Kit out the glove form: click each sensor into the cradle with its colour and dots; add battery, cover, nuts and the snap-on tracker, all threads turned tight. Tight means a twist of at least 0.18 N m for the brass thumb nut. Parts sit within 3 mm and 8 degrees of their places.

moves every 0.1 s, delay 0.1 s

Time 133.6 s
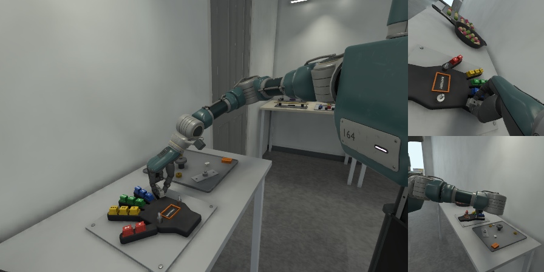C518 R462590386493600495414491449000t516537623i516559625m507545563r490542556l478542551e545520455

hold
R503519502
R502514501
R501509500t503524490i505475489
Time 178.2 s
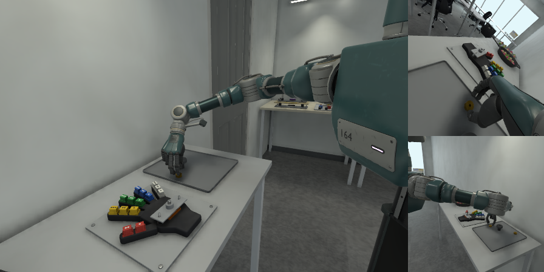C518 R471592425500600496478496402031t515524624i524570626m506570625r490540566l479539559e550518457

R501514499t500503500i500497500m500497500
R501513499t500505500i500494500m500495500
R501506499500500500500t500505500m500495500
Rt500505500i500494500m500495500
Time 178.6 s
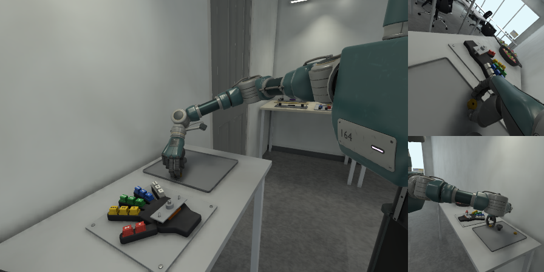C518 R471596425500600496478496402027t515526624i524567626m506568625r490540566l479539559e549519457

Rt500505500i500494500m500495500
Rt500499500i500499500m500495500
Rt500505499i499497499m500498499
R501498499t501514496i499494498m500496498r500501498l500501498
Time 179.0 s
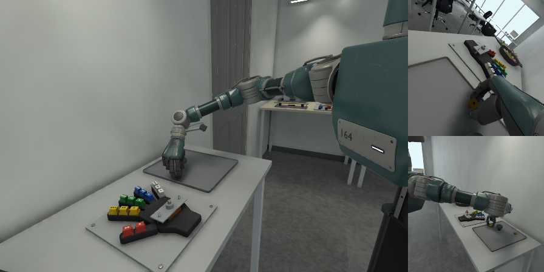C518 R471596425500600496478496402020t515528625i524563626m506563626r490540566l479539559e549520457

R501491499t502522493i498491497m500493496r500500497l501500497
R501482498500498500500t502516495i499492497m500494497
R501475496500494500500t502516496i499491498m500492497r500500497l501500497
R501472494500490500500t502515496i499491497r500500497e492492498
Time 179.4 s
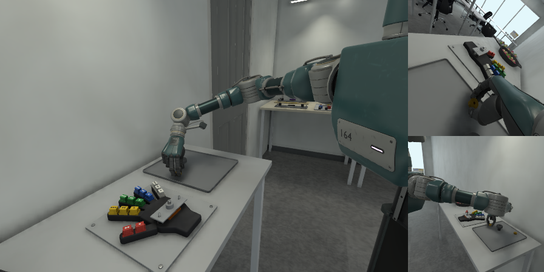C518 R471593425500600496480496402017t515530624i524562626m506563625r490540563l479539557e549519457

R500471487500483500500l500500498e486492495
R499472479500476500500m499492497r500500497l500500498e479493491
R499478471500468500500t502517495l500500498
R498484466500463500500t502519494i498491497m499491496r500501497l500501498
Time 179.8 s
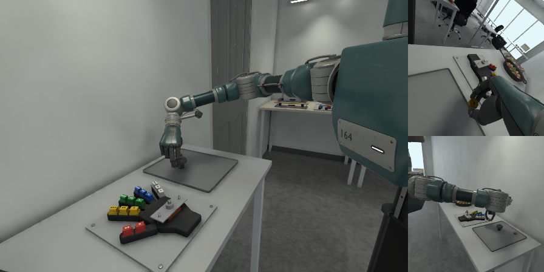C518 R471581420501600496504496400017t515530625i524562625m507563625r490540560l479539554e544515455

R498491462500461500500t503521493i498489497m500490496l500501498
R499496461500460500500t503522493
R499499461501460500500t503522492r500501499l500501499e460501467
R499500461501460500500t502519494i497490497m499491497l500501499e461499464
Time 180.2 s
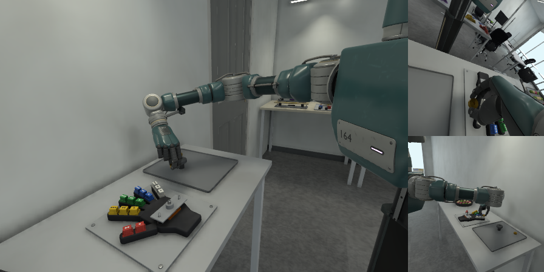C518 R470577405503600497558496418017t515530624i525562626m507563625r490540557l479540552e528516445

R499500462500461500500t502516495i498491497m499492497r500501499e466499464
R499500462500461500500t502515496i498491497r499501499l500501499e468499462
R499499461500460500500e469496459
R499499460500460500500r500502499e471488457
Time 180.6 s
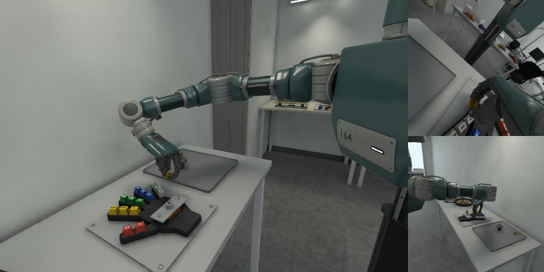C518 R469577390504600498591496458017t515530624i524562626m506563625r490541557l478541551e513515430

R499499460500460500500e474483456
R499499462501461500500t502518494i498491497e478485455
R499500463501465500500e482486457
R499501464500469500500t503519494e486489460
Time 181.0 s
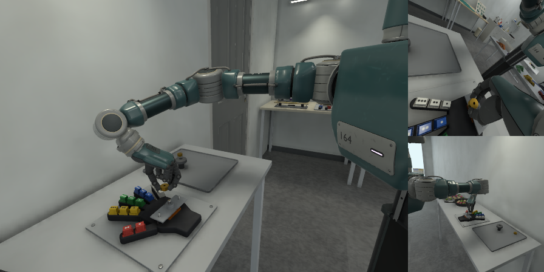C518 R468577372504600502597495524017t515530625i524561626m506562625r490543556l478542550e503510411

R500503468500476500500i498490497e490495466
R500503473500483500500m500491496
R500507482500490500500t502519494
R500510489
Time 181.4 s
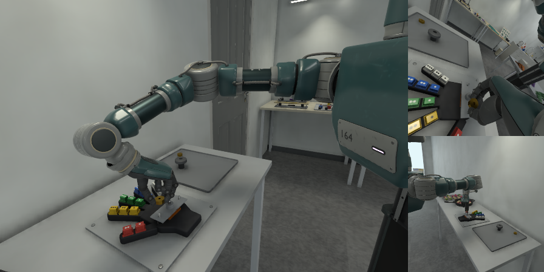C518 R467578358504600503581495558017t515530624i524562626m506562625r490543556l478542550e498506397

R501507495499499500500
Rt502516495i498491497m500493497
R501499499500500501500
R501499499
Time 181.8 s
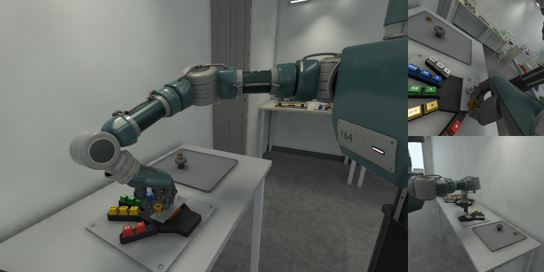C518 R467581356504600503579495561017t515530624i524562626m506562625r490543556l478542550e497508394

R501500499
R501502500
R500504500
R500505499
